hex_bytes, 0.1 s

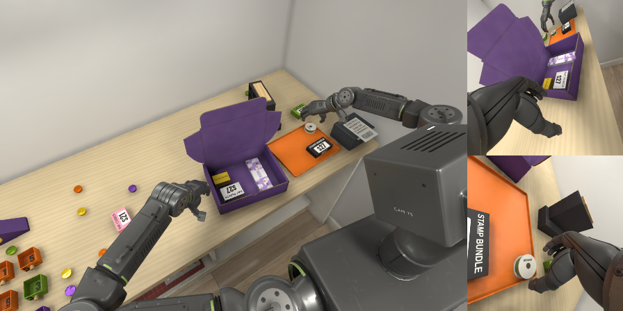R 319 802 813, 6 96 27, -98 -1 22, 59, tips 13 3 104, 18 75 105, 3 75 105, -11 76 102, -23 77 91. L -112 732 391, 0 100 0, -38 0 -92, 60, tips 12 -3 105, 17 -75 105, 3 -75 105, -10 -76 102, -23 -77 91. Base. Camera 865, -1 79 62, 100 2 0

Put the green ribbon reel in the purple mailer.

81C80086580080080043580080080080080080080080080080080080080080080080080080080080080041D800800800800800800800800800800800800800800800800800800
